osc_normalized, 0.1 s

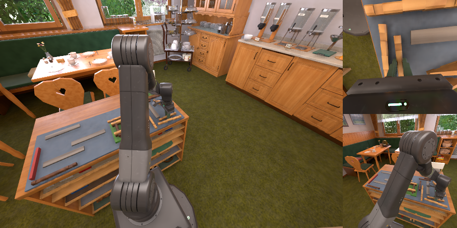R 435 -348 786, 0 0 -100, 100 0 0, 15. Base. Camera -99 -45 1402, 61 -38 -70, -53 -85 0

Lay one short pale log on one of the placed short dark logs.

[0.008, 0.054, 0.070, 0.000, 0.000, -0.053, 0.84, 0.000, 0.000, 0.000]
